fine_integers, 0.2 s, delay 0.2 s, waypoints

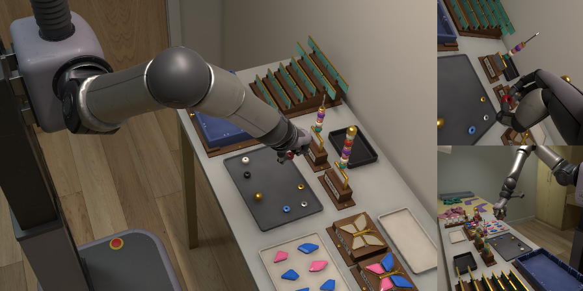R 458 -257 147, 0 0 -100, 95 32 0, 7, tips 14 25 91, 15 50 92, 6 38 52, -8 36 47. Base. Camera -2 -937 1088, 26 61 -75, 92 -39 0
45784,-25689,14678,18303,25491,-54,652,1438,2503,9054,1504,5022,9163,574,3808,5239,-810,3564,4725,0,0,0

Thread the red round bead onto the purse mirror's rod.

50300,-22592,19792,22175,22279,60,0,1462,3087,8806,1611,4348,8822,577,3811,5231,-808,3567,4717,-53,-1,0
